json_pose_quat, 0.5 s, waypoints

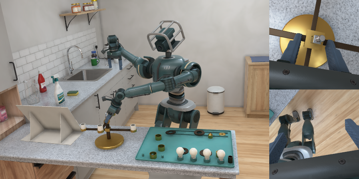R 330 -262 437, 0 0 -100, 0 -100 0, 110. L 610 -55 173, 28 -45 -85, -84 -55 2, 46. Base. Camera 1593 1310 920, -64 -70 -32, -72 69 -9
{"right": {"position": [0.330, -0.262, 0.437], "rotation": [0.000, -1.000, 0.000, 0.000], "gripper": 0.110}, "left": {"position": [0.610, -0.055, 0.173], "rotation": [0.138, 0.848, -0.454, 0.236], "gripper": 0.046}, "base": [0.000, 0.000, 0.000]}

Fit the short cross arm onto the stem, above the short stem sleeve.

{"right": {"position": [0.330, -0.261, 0.437]}, "left": {"position": [0.603, -0.015, 0.204], "rotation": [0.136, 0.851, -0.448, 0.236]}}
